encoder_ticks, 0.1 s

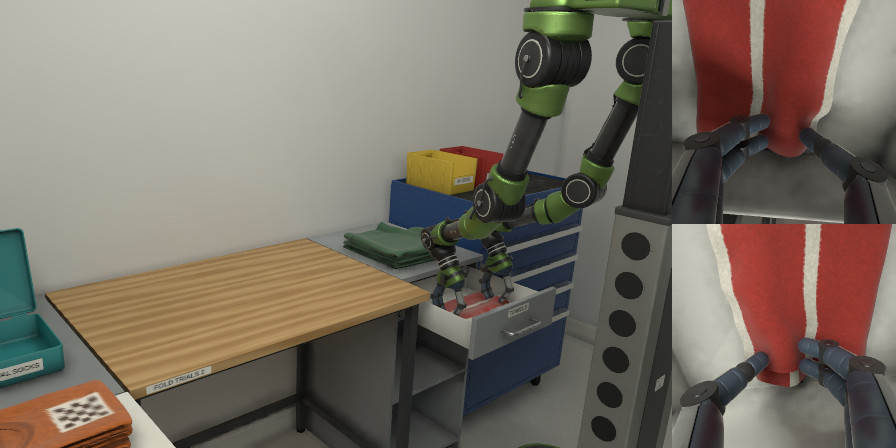R joints -9 11 55 6 -104 9, 413 -160 711, 1 -1 -100, 100 -1 1, 29, tips 0 -24 145, 12 23 146, -12 22 146. L joints -20 15 49 12 -101 18, 418 75 715, 2 0 -100, -100 1 -2, 30, tips 0 24 146, 12 -23 147, -12 -23 146. Torso joints 732. Base. Camera -672 1460 1497, 73 -62 -28, -64 -77 3
1947,2171,2671,2115,863,2154,29,0,-24,145,12,23,146,-12,22,146,1822,2223,2605,2188,894,2248,30,0,24,146,12,-23,147,-12,-23,146,732,0,0,2048

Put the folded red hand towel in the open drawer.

1948,2188,2637,2115,880,2151,29,0,-24,146,12,23,146,-12,23,146,1824,2246,2559,2185,917,2241,30,0,25,146,12,-23,147,-12,-23,147,732,0,0,2048
